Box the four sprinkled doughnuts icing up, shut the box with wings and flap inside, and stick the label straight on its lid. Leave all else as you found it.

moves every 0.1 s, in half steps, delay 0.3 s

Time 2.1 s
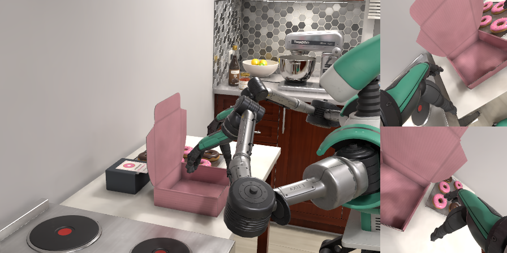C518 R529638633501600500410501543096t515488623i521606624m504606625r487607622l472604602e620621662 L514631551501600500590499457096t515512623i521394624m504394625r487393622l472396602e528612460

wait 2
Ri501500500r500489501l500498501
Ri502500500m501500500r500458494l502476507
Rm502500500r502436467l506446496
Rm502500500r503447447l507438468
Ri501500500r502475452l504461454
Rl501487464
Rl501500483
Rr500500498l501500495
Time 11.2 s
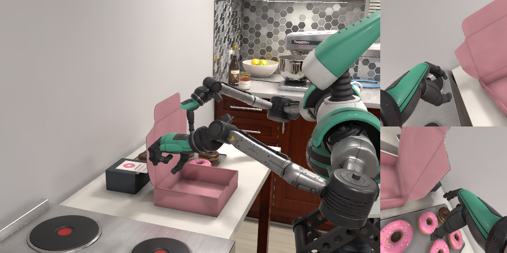C518 R485644657487599496409486460096t515488623i524605624m506606625r490540567l478539560e585628698 L479622539466587535584545470037t515480625i524428626m506428625r490460566l478461560e579606459

R497512503 L492496492
R500502500 L497498497501500503500
hold
hold
R499506502
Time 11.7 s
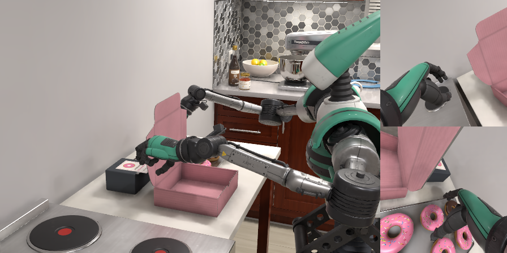C518 R482653659500600500409500459096t515488623i524605624m506606625r490540567l478539560e579629695 L473620534460581543578554470035t515478625i524429626m506429625r490460566l478461560e580606459

R497514501
R498528499
R499538497 L502498501
R500544500
R500542500
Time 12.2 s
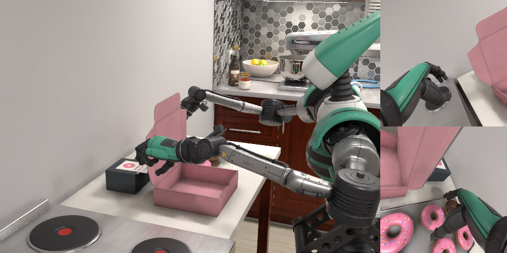C518 R481655659500600500409500459096t515488623i524605624m506606625r490540567l478539560e580630694 L473621534460581543578554470035t515478625i524429626m506429625r490460566l478461560e580606459

R500538500
R500532500
R502522501
R502512501
hold
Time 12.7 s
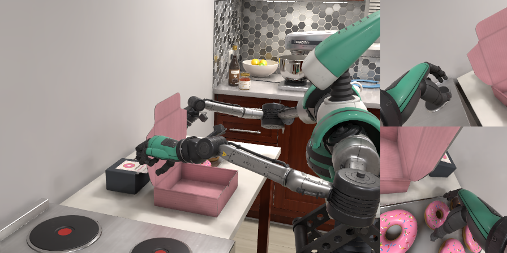C518 R481666659500600500409500459096t515488623i524605624m506606625r490540567l478539560e581634694 L473620535460581543578554470035t515478625i524429626m506429625r490460566l478461560e580606459

R500500500
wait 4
R501498498
hold
hold
hold
Rt500505501i500492501m500494500
Rt500511501m500489500
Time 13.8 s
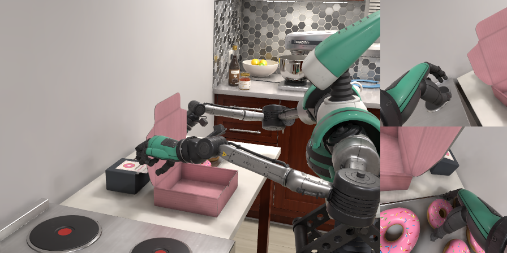C518 R481668658500600500409500459096t515488623i524605624m506606625r490540567l478539560e582634694 L473620534460581543578554470035t515478625i524429626m506429625r490460566l478461560e580606459

Rt500508501i500493501m500488500
Rt500506500i500495500m500495500
Rt500502500i500499500
Rt500507501i500497500m500498500r500501498l501500499
Rt500511501i500496500m500496500r500500497l501500497
Rt500512501i500494501m500494500
Rm500494500r500500497
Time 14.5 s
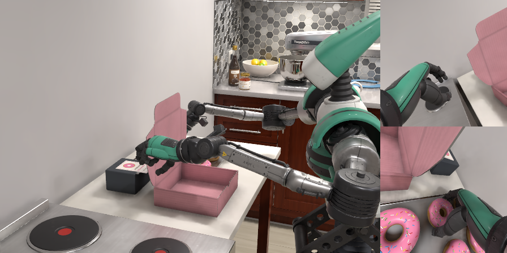C518 R481668658500600500409500459083t515498624i524595626m506596625r490540566l478539560e582634694 L473620534460581543578554470035t515478625i524429626m506429625r490460566l478461560e580606459

Rm500493500r500500497l501501497
Rm500494500
Rr500500497
Rr500500497l500500498
R499492502t500508501m500496500l500500498
